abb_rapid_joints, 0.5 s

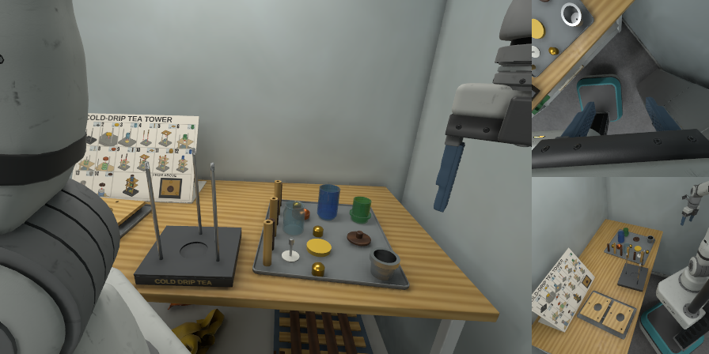R joints 34 6 116 0 57 -36, 401 -234 286, 0 0 -100, 3 -100 0, 78. Torso joints 496. Base. Camera 67 -223 414, 69 62 -37, 67 -74 2
MoveAbsJ [34.4,6.5,116.5,-0.2,57.1,-35.7], vmax, fine, tool0;
g_MoveTo 77.8;
Set_torso [495.5];
Set_base [0.0,0.0,0.0];

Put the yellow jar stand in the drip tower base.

MoveAbsJ [20.4,12.0,120.0,0.4,48.2,-23.4], vmax, fine, tool0;
g_MoveTo 76.0;
Set_base [-0.1,0.0,0.0];
